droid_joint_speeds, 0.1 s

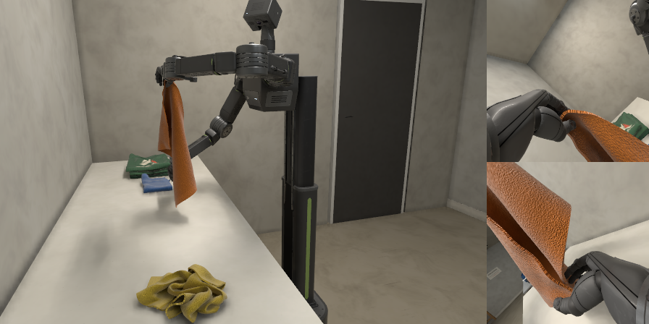R joints 22 19 -43 58 129 -58 -29, 448 -3 975, -47 87 -14, 88 48 0, 33, tips 12 17 105, 18 62 105, 4 62 105, -11 63 102, -23 64 92. L joints 99 55 -99 107 -5 31 90, 494 47 1352, 17 -70 -70, -1 71 -71, 0, tips 15 -40 102, 18 -52 107, 5 -47 105, -10 -42 102, -23 -44 92. Torso joints 934. Base. Camera 587 1440 1372, -27 -93 -24, -96 28 -2

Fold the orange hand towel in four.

[0.00, 0.00, 0.00, 0.00, 0.00, 0.00, 0.00, 0.56, 0.000, 0.000, 0.000, 0.000, 0.000, 0.000, 0.000, 0.000, 0.000, 0.000, 0.000, 0.000, 0.000, 0.000, 0.000, 0.00, 0.00, 0.00, 0.00, 0.00, 0.00, 0.00, 1.00, 0.000, 0.000, 0.000, 0.000, 0.000, 0.000, 0.000, 0.000, 0.000, 0.000, 0.000, 0.000, 0.000, 0.000, 0.000, 0.000, 0.000, 0.000, 0.00]
